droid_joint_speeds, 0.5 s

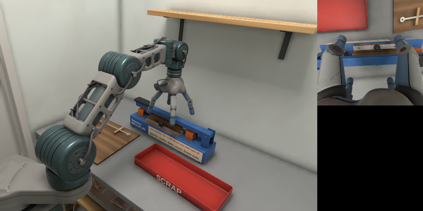R joints 50 -51 41 52 9 87 -46, 652 -133 152, 0 -1 -100, 79 62 -1, 160, tips 0 -94 157, 94 0 157, 0 94 157, -93 0 157. Torso joints 587. Base. Camera -69 -572 587, 74 51 -44, 60 -80 6

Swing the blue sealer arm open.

[-0.16, 0.04, -0.37, 0.55, 0.03, -0.32, 0.11, 0.14, 0.000, 0.031, -0.001, -0.032, 0.000, 0.001, 0.000, -0.033, 0.000, 0.033, 0.000, 0.000, 0.000, 0.000, 0.000, 0.000]
